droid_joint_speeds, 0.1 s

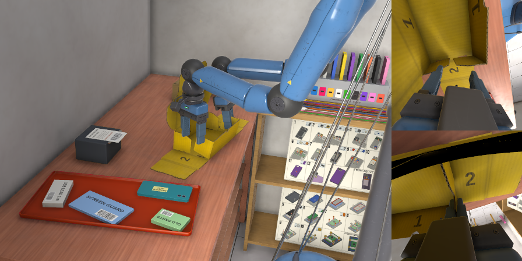R joints -15 16 73 3 -100 16, 466 -95 39, -21 0 -98, -1 -100 0, 6. L joints -10 13 85 1 -100 -101, 498 137 80, -4 -1 -100, -93 37 3, 66. Torso joints 775. Base. Camera -100 1321 725, 40 -81 -43, -89 -46 4

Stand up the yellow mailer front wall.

[0.04, 0.09, -0.21, 0.03, 0.12, -0.01, 1.00, -0.05, 0.06, -0.09, 0.02, -0.07, 0.82, 0.30, 0.000, 0.000, 0.000, 0.00]
